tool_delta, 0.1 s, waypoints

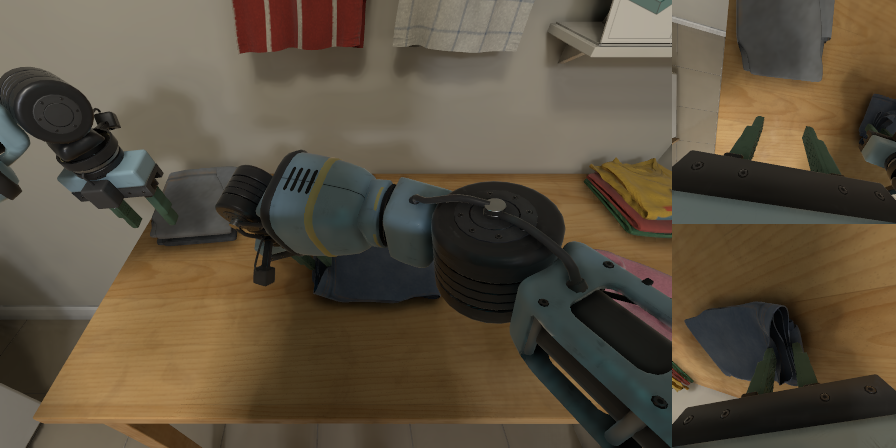R -33 471 374, 42 89 18, -91 42 5, 24. L -304 363 379, 11 98 14, 99 -11 -1, 55. Base. Head 0 45. Camera 520, 0 71 71, 100 0 0

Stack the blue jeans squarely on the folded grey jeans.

R499512494492500501504 L500500500500500500500 B500500500 E500496
